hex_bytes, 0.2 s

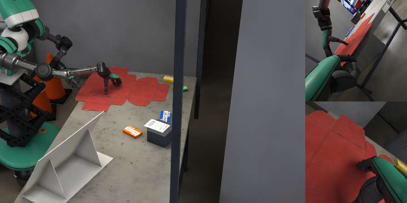R -262 1276 2260, 3 100 2, 42 -4 91, 96, tips 15 -13 122, 21 106 124, 4 106 126, -13 107 122, -28 104 102. L -500 1325 2347, 41 91 -8, -71 37 60, 0, tips 33 -78 94, 29 -110 121, 5 -40 64, -10 -38 59, -22 -38 54. Base. Camera 2071, 0 52 85, 100 0 0

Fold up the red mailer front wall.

8008008008008008000008008008008008008008008008008008008008008008007C279C7EF8177F0803FF9800800800800800800800800800800800800800800800800800800
